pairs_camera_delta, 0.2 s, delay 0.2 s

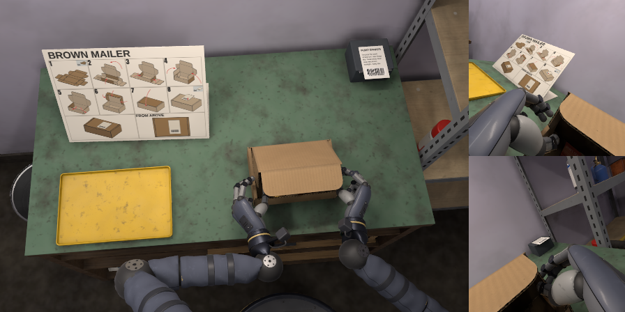R 281 50 1221, -45 -61 65, 80 -60 -1, 0, tips 17 39 124, 25 57 126, 6 52 124, -10 43 56, -22 42 51. L 62 82 1213, 34 -63 70, 86 51 5, 29, tips 15 -25 125, 24 -69 126, 6 -69 125, -10 -40 66, -22 -39 59. Base. Camera 1266, 0 -36 -93

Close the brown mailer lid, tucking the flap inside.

R: position x=-3 y=+2 z=+3 rotation rx=-0.6 ry=+0.2 rz=-0.9 grip=-1 thumb thumb_x=-6 thumb_y=+18 thumb_z=-8 index index_x=-3 index_y=-14 index_z=-6 middle middle_x=+0 middle_y=+0 middle_z=+1 ring ring_x=+0 ring_y=+0 ring_z=+0 little little_x=+0 little_y=+0 little_z=+0 | L: position x=-47 y=+15 z=-41 rotation rx=-15.3 ry=-3.7 rz=+18.7 grip=+24 thumb thumb_x=+0 thumb_y=+12 thumb_z=+0 index index_x=+0 index_y=-12 index_z=+0 middle middle_x=+0 middle_y=-13 middle_z=+0 ring ring_x=+0 ring_y=+0 ring_z=+0 little little_x=+0 little_y=+0 little_z=-1 | base forward=+0 left=+0 turn_left=+0.0
